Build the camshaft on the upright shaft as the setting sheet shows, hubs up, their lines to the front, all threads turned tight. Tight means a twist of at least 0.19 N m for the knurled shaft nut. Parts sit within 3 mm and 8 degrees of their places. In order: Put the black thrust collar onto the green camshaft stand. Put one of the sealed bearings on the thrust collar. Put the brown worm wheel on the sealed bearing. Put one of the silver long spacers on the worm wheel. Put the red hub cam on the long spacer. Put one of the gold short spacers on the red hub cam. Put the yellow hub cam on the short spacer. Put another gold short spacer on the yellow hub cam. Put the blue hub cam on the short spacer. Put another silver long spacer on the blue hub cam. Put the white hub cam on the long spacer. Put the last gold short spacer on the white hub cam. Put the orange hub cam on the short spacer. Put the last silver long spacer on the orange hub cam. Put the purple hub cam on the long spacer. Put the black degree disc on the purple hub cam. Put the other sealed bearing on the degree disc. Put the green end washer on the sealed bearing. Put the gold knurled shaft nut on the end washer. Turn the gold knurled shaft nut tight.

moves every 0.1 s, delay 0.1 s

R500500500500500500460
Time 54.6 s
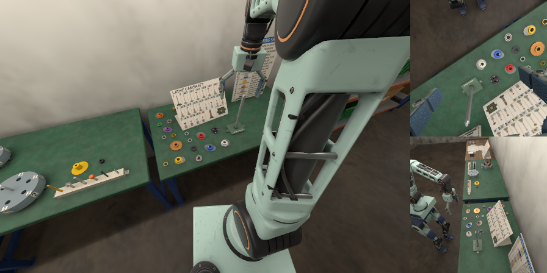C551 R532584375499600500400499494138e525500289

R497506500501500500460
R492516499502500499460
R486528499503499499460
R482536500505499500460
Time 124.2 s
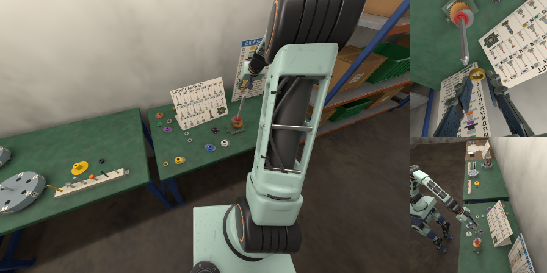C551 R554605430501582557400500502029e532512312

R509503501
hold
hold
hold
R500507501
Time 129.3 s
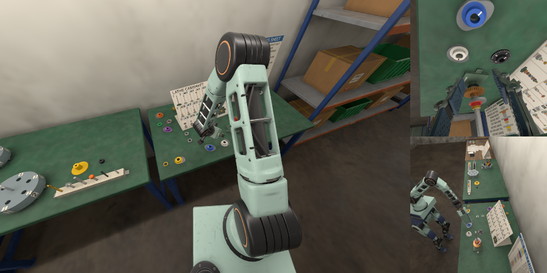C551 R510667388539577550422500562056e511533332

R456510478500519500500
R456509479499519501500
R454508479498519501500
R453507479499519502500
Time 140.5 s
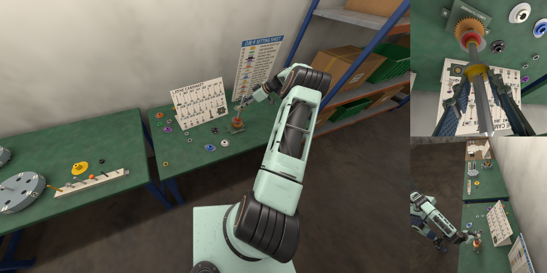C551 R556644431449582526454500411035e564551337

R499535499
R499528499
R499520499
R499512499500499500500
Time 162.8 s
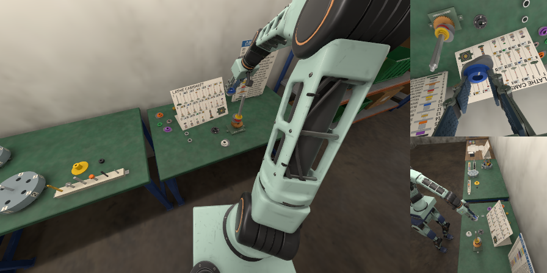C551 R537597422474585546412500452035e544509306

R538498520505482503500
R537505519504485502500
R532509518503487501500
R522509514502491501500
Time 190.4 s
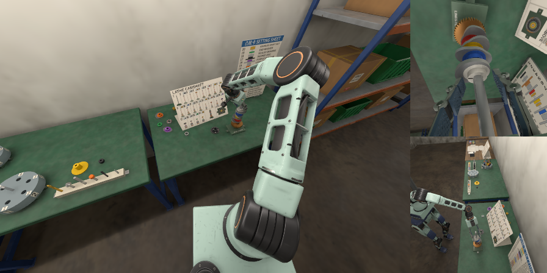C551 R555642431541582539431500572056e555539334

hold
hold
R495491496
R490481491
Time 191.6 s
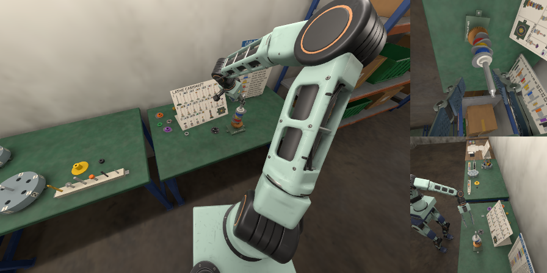C551 R543614407542581541431500572056e550514312

R516464468499500501500
R516461472
R511463478
R506467483
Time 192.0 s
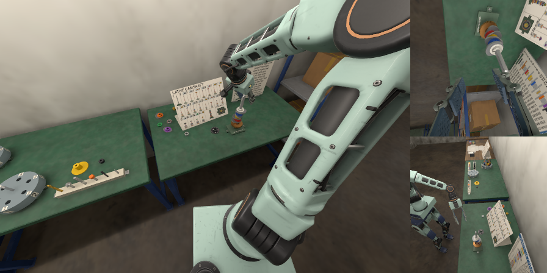C551 R549598395541581541431499572056e547503292

R502475489
R501483493
R500492496499501500500
R500497499
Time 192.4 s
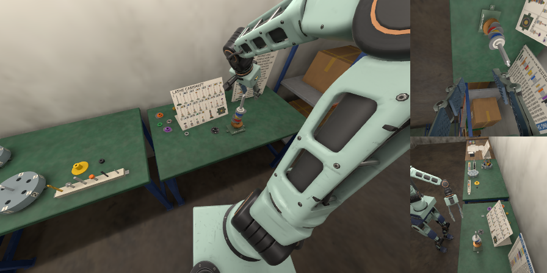C551 R549590391541582540431500572056e543500285

hold
hold
hold
B507500506
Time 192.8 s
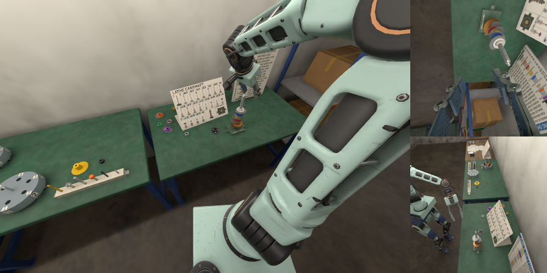C551 R549590391541582540431500573056e543500285

B519499515
B533498525
B545498534
B554499542
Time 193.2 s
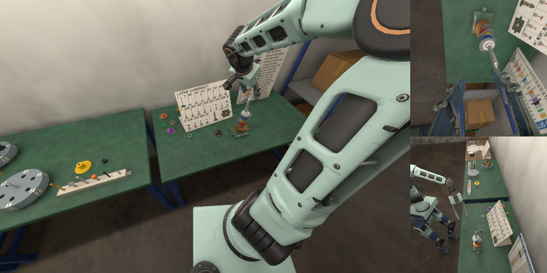C551 R549590391541582540431500572056e543500285

B560499546
B562498548
B560498547
B556499543
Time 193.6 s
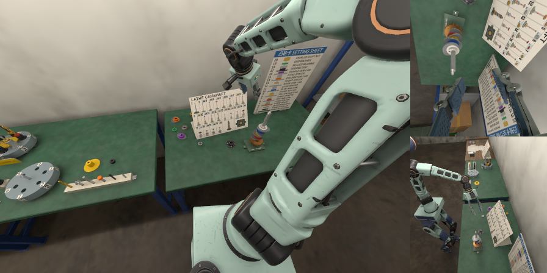C551 R549590391542582539431500573056e543500285

B548499537
B537499529
B525499520
B511499510
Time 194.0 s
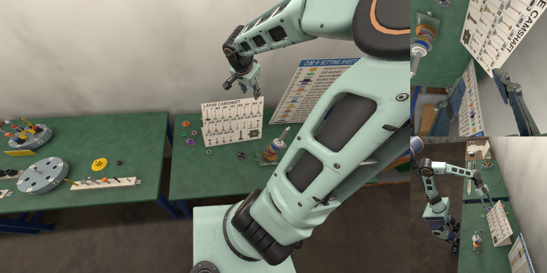C551 R549590391542582539431500573056e543500285

hold
hold
hold
hold
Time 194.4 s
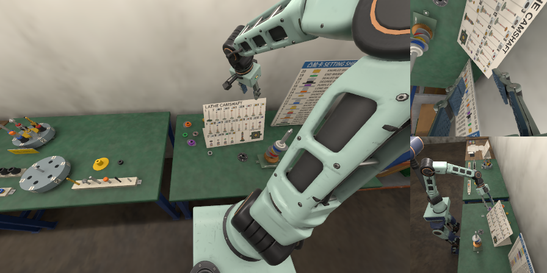C551 R549590391542582539431500573056e543500285

hold
hold
R496496507499503501500
R492493514498507503500
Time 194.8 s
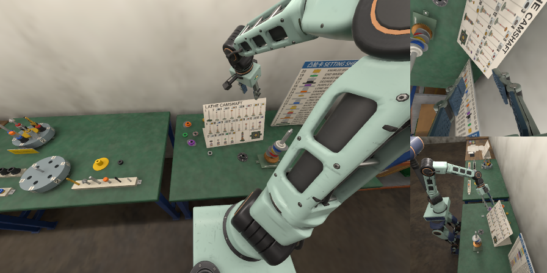C551 R548589393542583538433500575056e544501287

R489496519497510504500
R487500520496513505500
R485502521496515506500
R485505520496517507500
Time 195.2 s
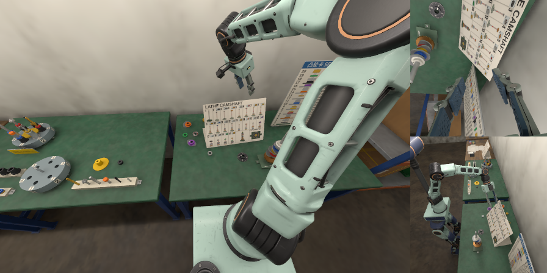C551 R542588402541588524450500587056e548508304

R486506518496517508500
R486506516497517508500
R486506515498517508500
R485506515498516508500
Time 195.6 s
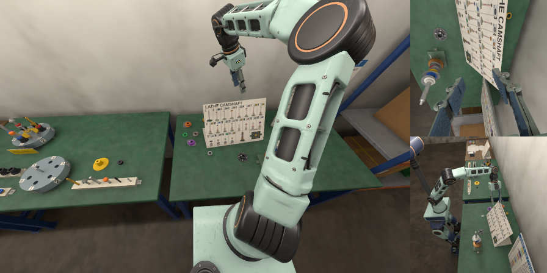C551 R535591408533594509474500597056e546519320

R485506515498516508500
R485505515499516508500
R484505514500517508500
R484505514501517508500
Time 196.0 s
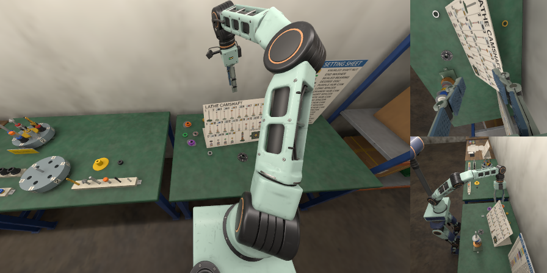C551 R529593414524597501496500600056e542529331

R483506514501517509500
R483506515501516509500
R482507515502516508500
R480508514502516508500
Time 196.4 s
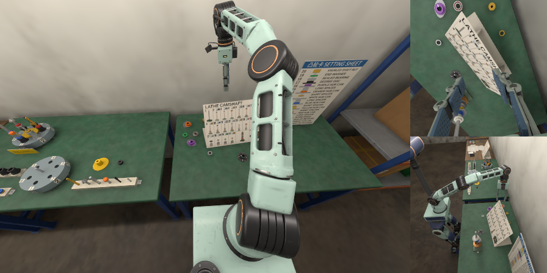C551 R522595420511599497521500598056e537539338

R481509514503515507500
R484510513503512506500
R488509510502509505500
R491507507502506503500
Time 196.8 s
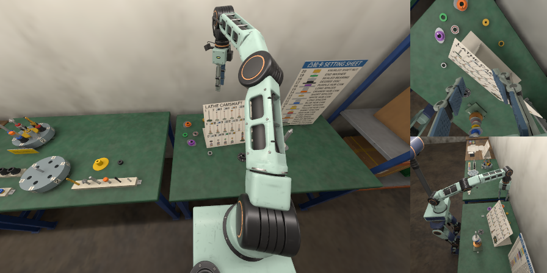C551 R515599425501600499539500592056e534545342

R495505504
hold
R500500500500500501500
hold
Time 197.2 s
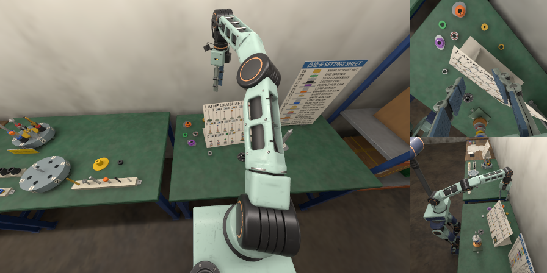C551 R513600426500600500541500591056e534545342

R500500500500500500500
R500505500e499505500
R500513500e500513500
R500521500e501519500
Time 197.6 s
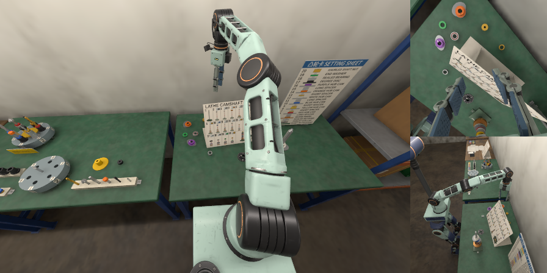C551 R513601426500600500541500591056e534544342

R500524500e502520500
R500524500e502519499
R500520500e501519500
R501513500e498519500
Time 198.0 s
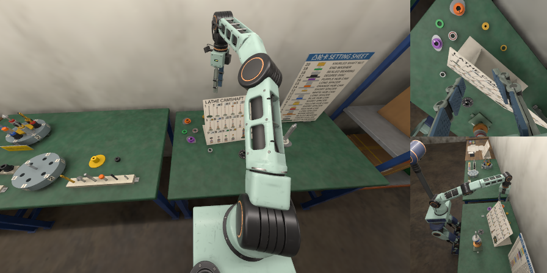C551 R513602426500600500541500591056e535544342

Re497511500
hold
hold
hold
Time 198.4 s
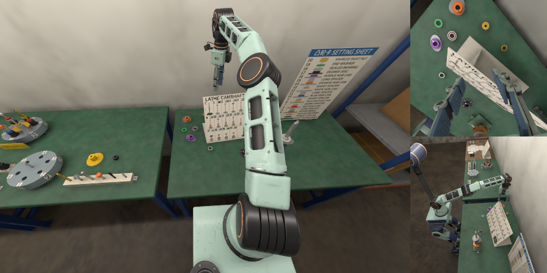C551 R513600426500600500541500591056e534545342

R500501500
B502499500
B513496500
B528492500
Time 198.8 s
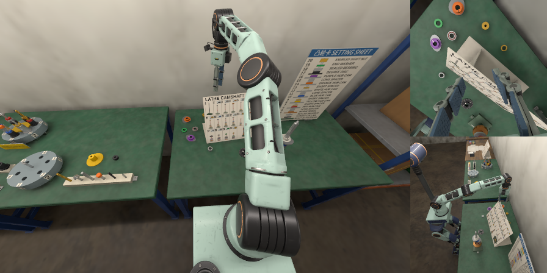C551 R514600427500600500541500591056e534545343

B539489500
B540488500
B532490500
B517495500
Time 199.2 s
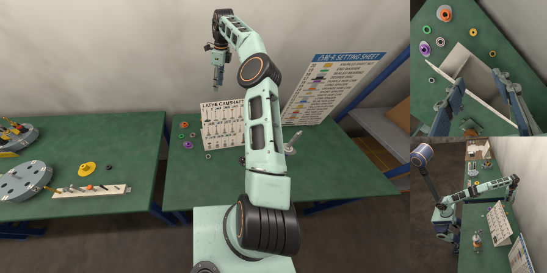C551 R514601426500600500541500591056e534545342

hold
hold
hold
hold
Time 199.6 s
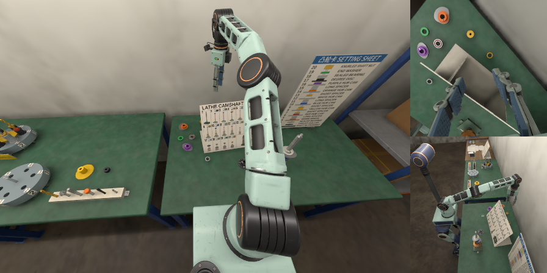C551 R513600426500600500541500591056e534545342

hold
hold
R492500500500500500483
R483502499
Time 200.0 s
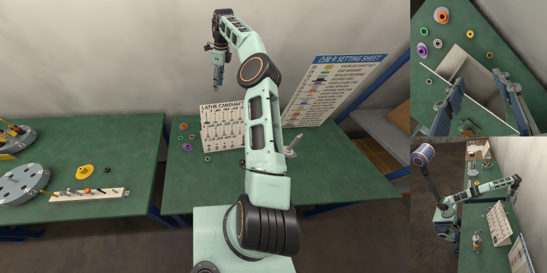C551 R511600426500600500541500591053e533545342

R474508492
R469515486
R464519488
R461523495500499500500
